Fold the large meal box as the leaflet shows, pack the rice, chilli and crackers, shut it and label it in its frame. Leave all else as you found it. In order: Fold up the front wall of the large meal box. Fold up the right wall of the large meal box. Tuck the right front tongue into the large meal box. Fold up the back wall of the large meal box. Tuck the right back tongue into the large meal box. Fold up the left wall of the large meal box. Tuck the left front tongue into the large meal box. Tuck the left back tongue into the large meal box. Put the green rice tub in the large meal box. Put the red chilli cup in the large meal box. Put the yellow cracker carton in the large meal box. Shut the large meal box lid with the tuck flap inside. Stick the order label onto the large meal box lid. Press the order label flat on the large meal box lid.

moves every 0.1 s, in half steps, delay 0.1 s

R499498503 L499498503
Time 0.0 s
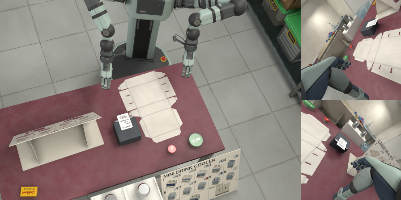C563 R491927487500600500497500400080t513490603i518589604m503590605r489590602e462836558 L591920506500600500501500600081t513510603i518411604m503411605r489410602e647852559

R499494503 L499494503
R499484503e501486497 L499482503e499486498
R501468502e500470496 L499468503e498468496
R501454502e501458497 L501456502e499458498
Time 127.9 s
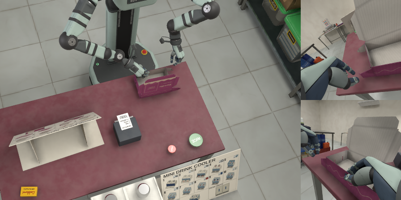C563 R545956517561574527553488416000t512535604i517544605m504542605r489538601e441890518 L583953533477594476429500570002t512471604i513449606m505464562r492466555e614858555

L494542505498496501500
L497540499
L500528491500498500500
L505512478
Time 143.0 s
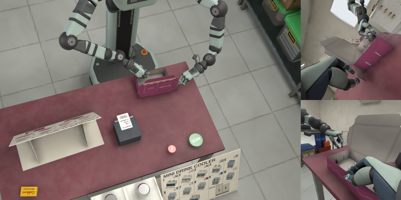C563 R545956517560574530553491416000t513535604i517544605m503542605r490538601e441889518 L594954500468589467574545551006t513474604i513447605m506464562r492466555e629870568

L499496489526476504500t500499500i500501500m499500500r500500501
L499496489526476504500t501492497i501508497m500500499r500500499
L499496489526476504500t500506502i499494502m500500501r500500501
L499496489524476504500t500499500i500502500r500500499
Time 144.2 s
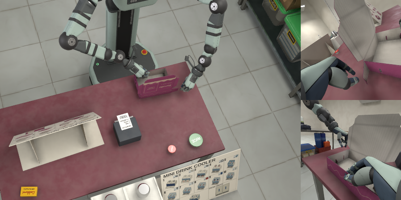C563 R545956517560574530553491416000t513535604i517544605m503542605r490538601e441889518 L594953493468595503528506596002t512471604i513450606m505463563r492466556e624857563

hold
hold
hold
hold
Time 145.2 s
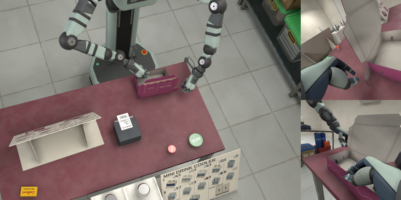C563 R545956517560574530553491416000t513535604i517544605m503542605r490538602e441889518 L595952493467594507522500597002t512471604i513450606m505463563r492466556e624857562

L494544501501504497500
L492544506
L491532513
L488518526500500500500
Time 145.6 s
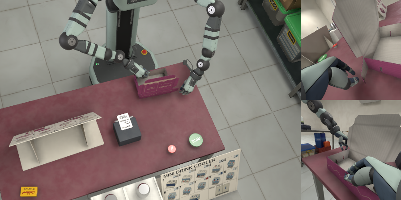C563 R545956517560574530553491416000t513535604i517544605m503542605r490538601e441889518 L594959493468594509524499597002t512471604i513450606m505463563r492466556e622862560

L485504533500498500500
L482498533500486500500
L478498528500474500500
L476498524500468500500
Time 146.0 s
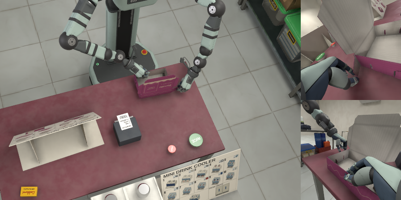C563 R545956517560574530553491416000t513535604i517544605m503542605r490538602e441889518 L590962499467594507520499598002t512471604i513450606m505463563r492466556e623861562

L478498519500464500500
L483500515500462500500
L488500508500462500500i500499499
L492500506500462500500
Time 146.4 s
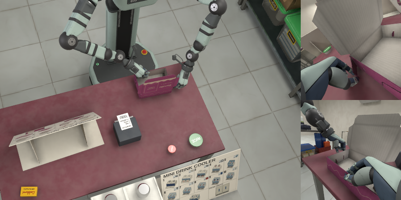C563 R545956517560574530553491416000t513535604i517544605m503542605r490538602e441889518 L586962502467594498494500600002t512471604i513450606m505463563r492466556e624860563

L493500503500464500500
L495498503499462498500
L494498501499462498500t500497500i500502500m500500499e489512490
L495500498500462500500t501493498i501506498m500500497r500500498
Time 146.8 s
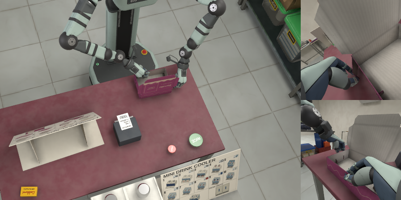C563 R545956517560574530553491416000t513535604i517544605m503542605r490538602e441889518 L585962502469594489466500594002t512471604i513449605m505463563r492466556e623860561

L497500495500462500500t501494498i501505499
L496500495500462500500t501495498m500500497r500500497
L496500495499464498500t501495498i501504499m500500497
L498498496499468498500t501494498i501505498r500500498
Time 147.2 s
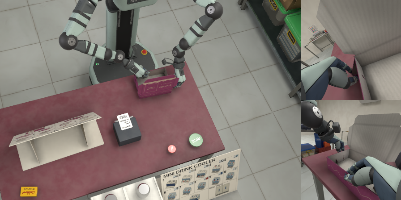C563 R545956517560574530553491416000t513535604i517544605m503542605r490538602e441889518 L584962501473594480440500580000t513468603i514453604m506463560r492466554e619864558

L499498498500470500500t501493498i501506498m500500497r500500498
L499500503500472500500t501492498i501507498r500500498
L499500503500472500500t501492497i501507497m500500497r500500498
L501498502500472500500t500493497i501507497r500500498e478530490
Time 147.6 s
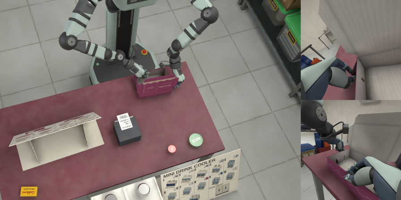C563 R545956517560574530553491416000t513535604i517544605m503542605r490538601e441889518 L584962501479594474424501565000t513466603i514454604m506463557r492466551e615868555

L501498502500474500500t500491497i501509497m500500498r500500498
L500500504500484500500m500500498r500499498
Lt501495499i501505499
L502500504500502500500t500499499i500502499m500500501r500500501
